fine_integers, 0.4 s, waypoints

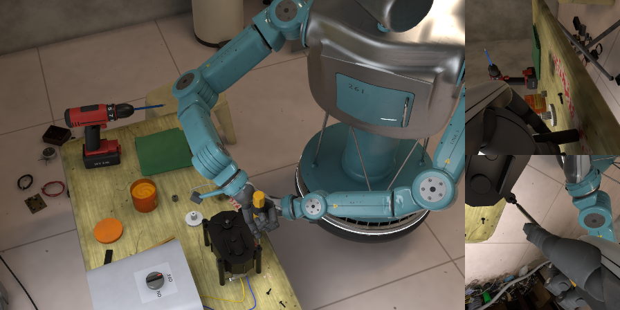R 667 -82 234, 66 68 -33, -71 42 -56, 0, tips 77 85 82, 23 38 64, 4 34 62. L 536 -217 39, 63 -47 -62, 49 86 -17, 1, tips 16 -35 124, 16 -58 125, 7 -45 63. Camera 1331 166 1314, -59 -30 -75, -42 90 -3
66745,-8217,23447,-12580,14330,1127,0,7691,8450,8244,2301,3759,6408,438,3444,6155,53608,-21746,3937,4916,22272,-4622,95,1578,-3537,12412,1582,-5807,12516,670,-4457,6275

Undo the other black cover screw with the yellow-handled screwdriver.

67534,-11021,26037,-12107,14710,704,0,6415,9537,7943,2278,4190,5740,505,3712,5584,53148,-21393,3952,4913,22270,-4661,630,1566,-3121,12421,1480,-6250,12534,667,-4464,6274
